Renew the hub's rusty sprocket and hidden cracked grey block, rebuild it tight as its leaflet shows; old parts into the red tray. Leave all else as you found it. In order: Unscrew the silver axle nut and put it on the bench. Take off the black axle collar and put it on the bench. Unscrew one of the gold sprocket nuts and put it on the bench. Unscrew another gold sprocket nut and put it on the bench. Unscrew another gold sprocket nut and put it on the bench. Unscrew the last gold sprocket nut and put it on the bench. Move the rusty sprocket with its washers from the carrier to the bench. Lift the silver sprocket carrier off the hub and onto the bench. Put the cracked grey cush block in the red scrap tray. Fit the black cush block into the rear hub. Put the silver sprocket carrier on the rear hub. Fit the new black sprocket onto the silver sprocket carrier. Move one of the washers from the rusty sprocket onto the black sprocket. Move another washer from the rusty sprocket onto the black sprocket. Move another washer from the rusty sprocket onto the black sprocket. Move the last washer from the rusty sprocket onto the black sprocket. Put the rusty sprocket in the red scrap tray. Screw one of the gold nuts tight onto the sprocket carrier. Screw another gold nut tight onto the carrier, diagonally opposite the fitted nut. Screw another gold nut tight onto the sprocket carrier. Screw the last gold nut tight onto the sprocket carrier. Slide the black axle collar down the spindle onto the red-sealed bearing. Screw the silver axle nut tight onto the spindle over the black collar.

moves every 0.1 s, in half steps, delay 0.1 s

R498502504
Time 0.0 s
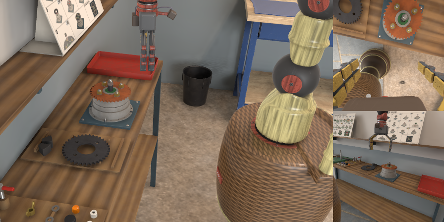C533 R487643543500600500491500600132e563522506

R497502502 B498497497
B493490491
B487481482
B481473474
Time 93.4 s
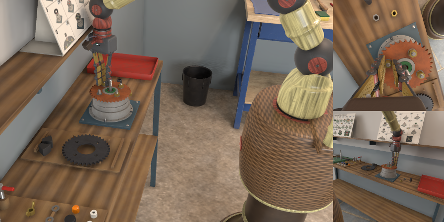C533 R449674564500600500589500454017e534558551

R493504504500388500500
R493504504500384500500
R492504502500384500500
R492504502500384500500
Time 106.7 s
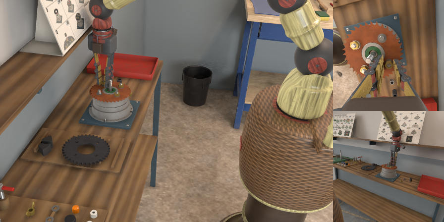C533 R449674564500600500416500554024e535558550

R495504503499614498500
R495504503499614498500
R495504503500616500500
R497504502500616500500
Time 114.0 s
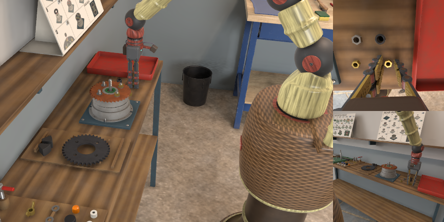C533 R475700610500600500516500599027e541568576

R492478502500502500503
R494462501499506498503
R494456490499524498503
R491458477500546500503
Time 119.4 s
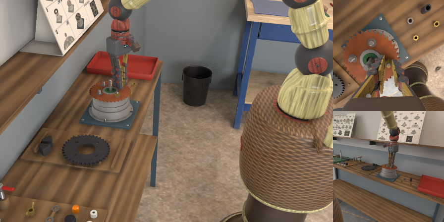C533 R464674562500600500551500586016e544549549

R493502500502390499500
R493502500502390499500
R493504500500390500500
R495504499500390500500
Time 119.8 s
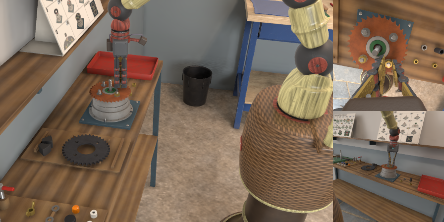C533 R464674562500600500471500596016e544549549

R495502499500390500500
R496502500500390500500
R496502500500390500500
R496502500500390500500
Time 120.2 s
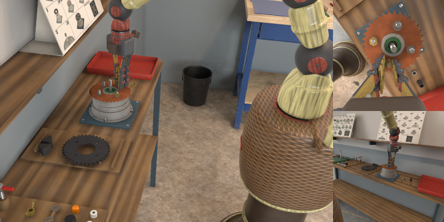C533 R464674562500600500410500543016e544548548

R496502500500390500500
R496502500500398500500
R496502500500436500500
hold
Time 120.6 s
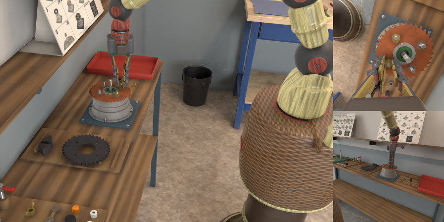C533 R464674562500600499406500466016e544548549

R496504500498496501500
hold
hold
R496504500500502500510
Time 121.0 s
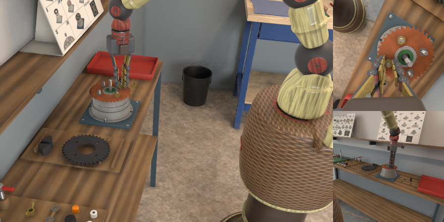C533 R464674562500600499407499464016e545548549

R496504500500502500508
hold
R496504500500510500500
R496504500500548500500
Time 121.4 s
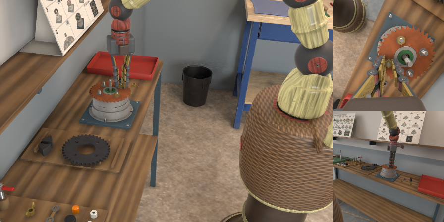C533 R464674562499600500404499471020e545548548

R496504500497588499500
R495504503497608499500
R494504506500612500500
R496504505500610500500
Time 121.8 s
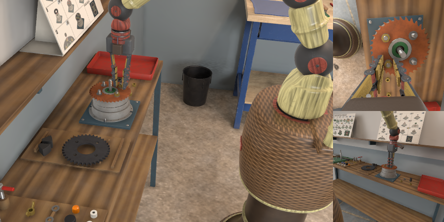C533 R464674562499600500412499548024e545548548

R497504502499610498500
R495504503499612498500
R495504503499612498500
R498504504499610498500
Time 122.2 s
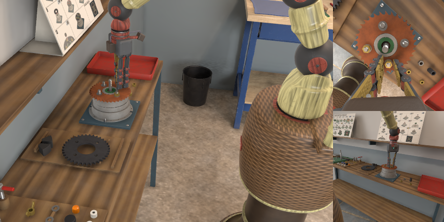C533 R464674562499600500467500594024e544548548

R498504504500610500500
R496504505500612500500
R498504504499612498500
R498504504499610498500
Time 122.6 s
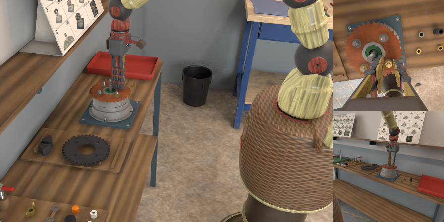C533 R464674562500600500548500588024e544548548

R498504504499610498500
R497504502500612500500
R497504502500612500500
R497504502500610500500
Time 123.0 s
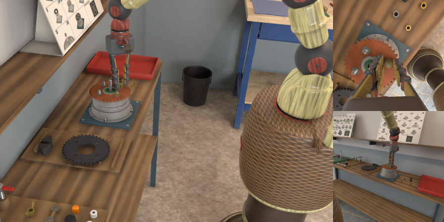C533 R464674562500600500597500523024e544549549

R498504504499610498500
R498504504499612498500
R497504502500604500487
R496504500500564500500
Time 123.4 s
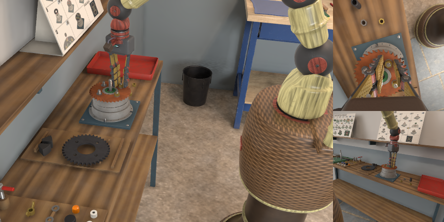C533 R464674562501600500583499445024e544549549

hold
hold
R496504505500494500500
R496504505500456500500
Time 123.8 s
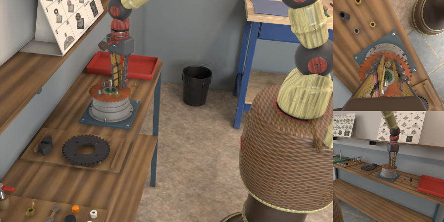C533 R464674562501600499579499438017e544549549

R496504505500412500500
R495504503502392499500
R495504503502388499493
R495504503500388500504
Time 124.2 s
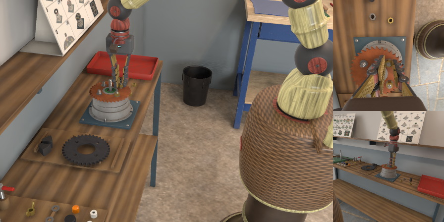C533 R464674562500600500600500507017e544549548

R495504503499390498500
R495504503499390498500
R495504503500388500500
R495504503500388500500
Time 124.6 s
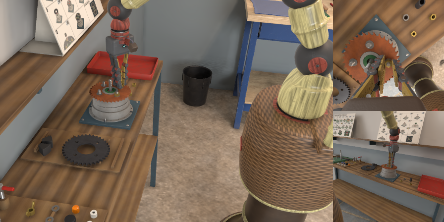C533 R464674562500600500561500579016e544549549

R494504501500390500500
R494504501500390500500
R494504501500390500500
R494504501500388500500
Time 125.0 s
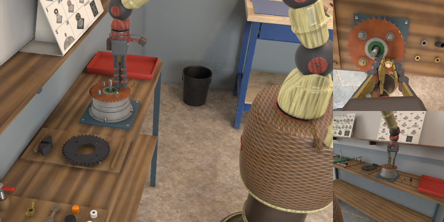C533 R464674562500600500483500599016e544549549

R494504501500388500500
R494504501501390502500
R496504500501390502500
R496504500500388500500
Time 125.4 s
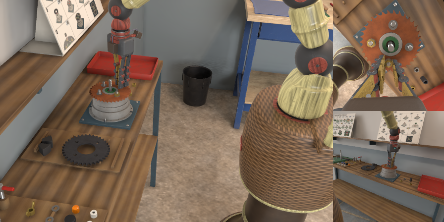C533 R464674562499600499415500553016e545548549

R496504500500388500500
R496504500500390500500
R496504500500396500500
R496504500500434500500
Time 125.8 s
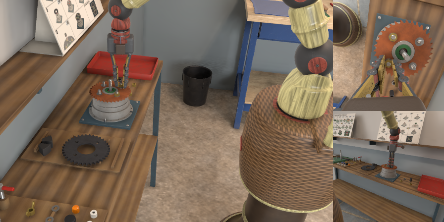C533 R464674562500600499403500474016e544548549

hold
hold
hold
R496504500500500500510
R496504500500500500508
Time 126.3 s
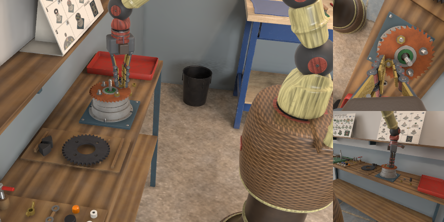C533 R464674562500600499407500464016e544548549

hold
R496504500500510500500
R497504502500548500500
R498504504500588500500
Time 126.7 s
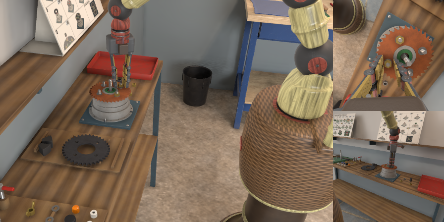C533 R464674562499600499402499479025e545548548

R496504505500608500500
R495504503499612498500
R494504501499610498500
R495504503500610500500
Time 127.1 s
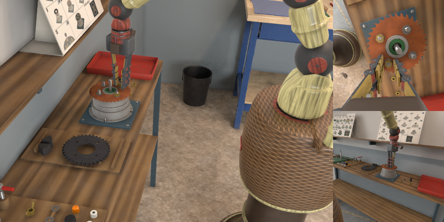C533 R464674562499600500418500557025e545548548

R495504503500612500500
R497504502500612500500
R496504505499610498500
R496504505499610498500
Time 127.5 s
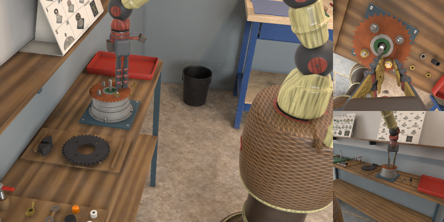C533 R464674562500600500487500599025e544548548

R496504505500612500500
R497504502500612500500
R497504502500610500500
R498504504499610498500
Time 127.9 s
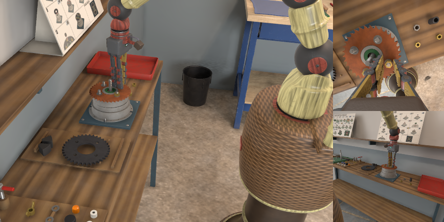C533 R464674562500600501565499576025e544548548

R498504504499612498500
R498504504500612500500
R497504502500610500500
R497504502500610500500
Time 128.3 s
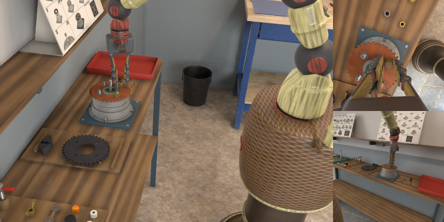C533 R464674562501600500600499492025e544549549

R497504502500610500500
R497504502500604500486
R497504502500566500500
hold
